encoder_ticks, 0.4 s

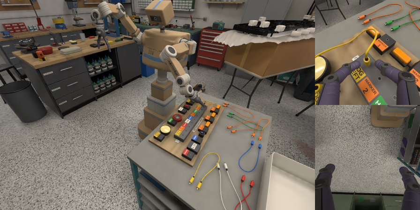R joints 147 11 -144 67 -85 63 32, 430 -291 1222, 2 0 -100, 0 100 0, 126, tips 0 -74 146, 0 74 147. L joints 97 -8 128 95 24 43 47, 226 544 910, -62 39 -68, 56 83 -3, 28, tips 0 23 146, 0 -22 147. Torso joints 528. Base. Camera 1125 785 1551, -64 -48 -60, -60 80 0
3721,2168,404,2811,1081,2761,2407,126,0,-74,146,0,74,147,3150,1962,3507,3123,2320,2535,2584,28,0,23,146,0,-22,147,528,0,0,2048

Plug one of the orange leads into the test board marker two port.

3721,2168,405,2811,1081,2760,2408,126,0,-74,146,0,74,147,3246,1949,3478,3059,2355,2684,2576,28,0,23,146,0,-22,147,528,0,0,2048
